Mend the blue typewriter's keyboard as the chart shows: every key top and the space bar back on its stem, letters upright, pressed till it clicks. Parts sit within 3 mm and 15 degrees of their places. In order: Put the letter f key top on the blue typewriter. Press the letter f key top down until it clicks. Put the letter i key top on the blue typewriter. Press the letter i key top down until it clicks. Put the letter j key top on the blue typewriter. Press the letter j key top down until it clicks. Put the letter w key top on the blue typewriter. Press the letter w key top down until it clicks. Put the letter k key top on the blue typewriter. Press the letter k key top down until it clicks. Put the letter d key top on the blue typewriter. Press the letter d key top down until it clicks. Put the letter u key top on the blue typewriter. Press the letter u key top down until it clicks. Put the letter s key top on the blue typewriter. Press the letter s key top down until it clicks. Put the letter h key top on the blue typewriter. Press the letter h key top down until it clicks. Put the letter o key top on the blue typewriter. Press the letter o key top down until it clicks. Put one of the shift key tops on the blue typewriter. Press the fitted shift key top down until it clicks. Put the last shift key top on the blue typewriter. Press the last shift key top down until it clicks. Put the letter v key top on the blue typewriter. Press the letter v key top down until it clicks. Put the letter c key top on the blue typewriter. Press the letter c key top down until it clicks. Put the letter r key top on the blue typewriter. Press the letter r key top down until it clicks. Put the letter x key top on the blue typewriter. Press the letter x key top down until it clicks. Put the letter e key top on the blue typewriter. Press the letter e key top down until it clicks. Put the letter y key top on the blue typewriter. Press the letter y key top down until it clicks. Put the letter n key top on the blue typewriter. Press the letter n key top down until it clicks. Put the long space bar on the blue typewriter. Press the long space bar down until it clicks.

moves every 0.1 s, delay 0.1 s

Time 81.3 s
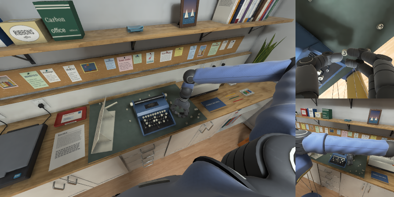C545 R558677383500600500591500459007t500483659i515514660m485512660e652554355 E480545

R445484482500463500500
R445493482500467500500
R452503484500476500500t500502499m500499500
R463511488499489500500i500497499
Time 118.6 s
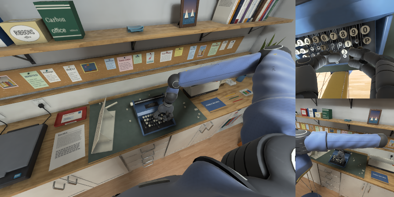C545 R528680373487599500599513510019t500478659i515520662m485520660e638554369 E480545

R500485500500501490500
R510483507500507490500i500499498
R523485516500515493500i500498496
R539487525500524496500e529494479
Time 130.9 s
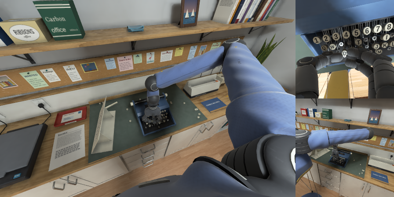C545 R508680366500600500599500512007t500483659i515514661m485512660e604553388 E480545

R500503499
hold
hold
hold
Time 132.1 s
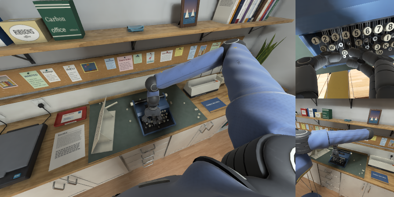C545 R508681366500600500599500512017t500478659i515518660m485517660e604554388 E480545

Ri500503500
Ri500501500
R499498498500500501500i500499500
R494495496499500505500t500501500
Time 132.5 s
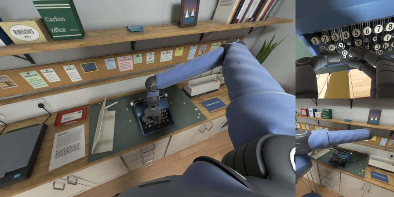C545 R508681366500600500599500512020t500478659i515521660m485520660e605554387 E480545

R490492494499500510500
R490493493499500510500
R491497494499500508500
R494504496e511506495
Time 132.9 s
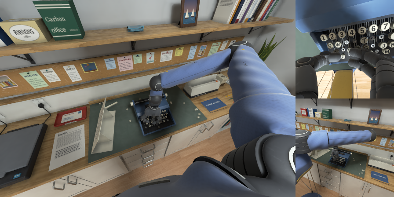C545 R504679364488599499599512512019t500479659i515520660m485520660e613556384 E480545

R497509498e505505498
R499508499
R499506499
Ri500502503
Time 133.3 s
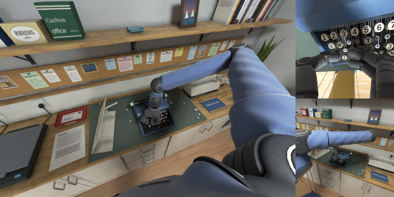C545 R504682364487599499598513511018t500479659i515518657m485520660e613558384 E480545

hold
Ri500503505
Ri500504506
hold
R498497499i500505507
R498491499499500500500i500505507
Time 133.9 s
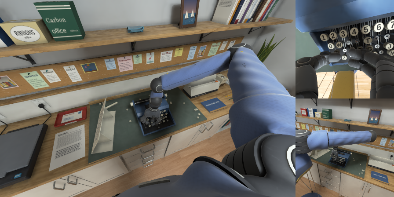C545 R504682364487599499599513511018t500479659i515518657m485520660e613557384 E480545

R498487498500500495500i500505506
R498485497501502490500i500503502
R493487493500512490500i500498498
R490491488500524492500i500497496
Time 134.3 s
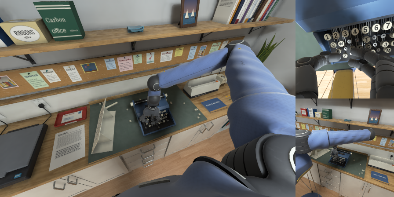C545 R503677363495600500600505508021t500479659i515523664m485520660e602553388 E480545

R488496484500533496500
R487499482500539498500
R485501483500542499500
R483500484500543499500
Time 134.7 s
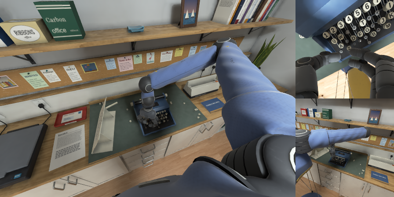C545 R500676358500600500594500467019t500479659i515520660m485520660e594554391 E480545

R481501484500543500500e476501507
R480500485500544500500e476499506
R479500488500544500500e478502506
R478500491500545500500
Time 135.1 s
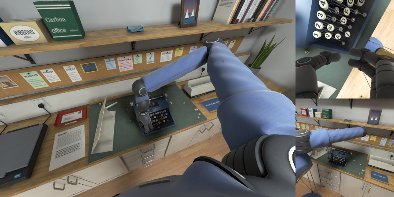C545 R492676352500600500557500418019t500479659i515520660m485520660e583554394 E480545

R476500496500545500500
R476501500500547500500
R476501507500549500500e484506502
R477501511500550500500e486505501
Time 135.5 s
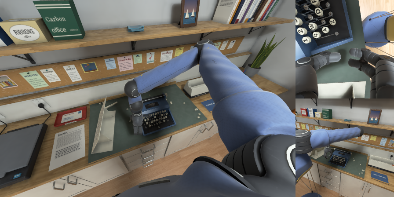C545 R482677351500600500486500401019t500479659i515520660m485520660e571558396 E480545

R479500516500552500500e491506501
R481501518500552500500e494509500
R484501521500552500500e494501500
R485498522501551500500e492486501
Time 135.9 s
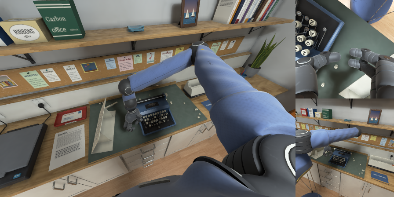C545 R473677358500600499422500438019t500479659i515520660m485520660e566559397 E480545

R486501522501552500500
R487502523501552500500
R488505525500553500500e495490501
R490508524500551500500e493490501
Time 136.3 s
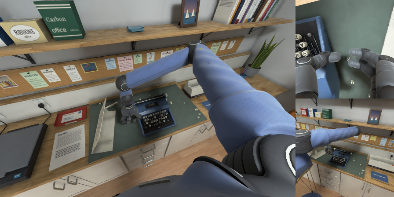C545 R468679368500600500400500508019t500479659i515520660m485520660e563557397 E480545

R491507521501544500500
R493509515501536500500
R495508512501527500500
R497508507501517500500e500510500
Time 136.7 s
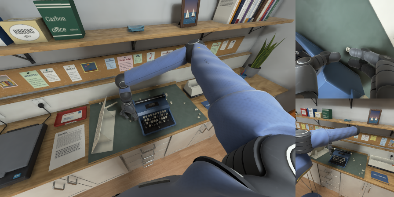C545 R464682377501600500423501563019t500479659i515520660m485520660e562559397 E480545

R498505503501508501500e502504499
hold
R499498499500500500500
hold
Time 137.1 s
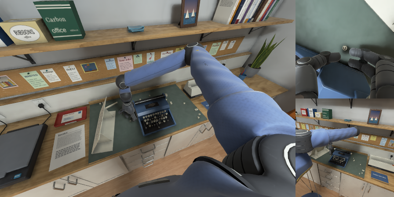C545 R464686378500600500430500572019t500479659i515520660m485520660e561561397 E480545

hold
R500507499500501500500
R499516499
R499520499
